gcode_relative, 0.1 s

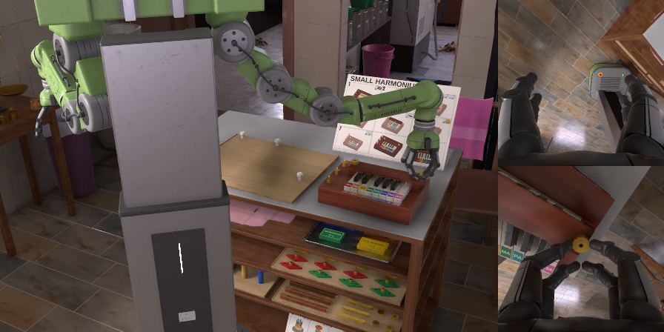R 32 -758 897, -7 1 -100, -16 -99 0, 24, tips 19 -19 146, 18 20 147, -18 8 143, -18 -9 143. L 398 348 1011, 0 0 -100, 0 -100 0, 126, tips 18 74 147, 18 -74 147, -18 -74 147, -18 74 147. Base. Camera -1388 -14 1715, 88 -13 -45, -16 -99 -4

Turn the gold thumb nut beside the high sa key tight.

T1 G91 G1 X0.2 Y-3.0 Z-0.3 A0.1 B0.0 C12.3 S27.6
T1 M100 (thumb) 0.0 -1.5 0.1
T1 M100 (index) 0.0 0.9 0.1
T1 M100 (middle) 0.0 1.3 0.2
